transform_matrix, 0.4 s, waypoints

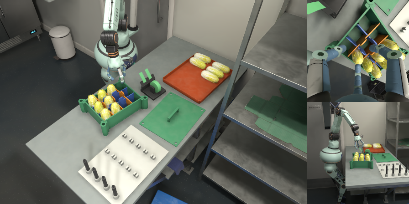R 307 -344 189, 18 -3 -98, 9 -99 5, 66, tips 0 -41 147, 35 20 146, -35 20 146. Base. Camera 1125 -1050 1152, -42 53 -74, 78 63 1
matrix: 0.979 0.088 0.182 0.307 0.096 -0.995 -0.033 -0.344 0.178 0.050 -0.983 0.189; gripper: 0.066; thumb: 0.000 -0.041 0.147; index: 0.035 0.020 0.146; middle: -0.035 0.020 0.146
base: 0.000 0.000 0.000

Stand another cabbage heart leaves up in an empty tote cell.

matrix: 0.912 0.397 0.101 0.373 0.374 -0.908 0.189 -0.214 0.166 -0.134 -0.977 0.206; index: 0.036 0.020 0.146; middle: -0.036 0.021 0.146
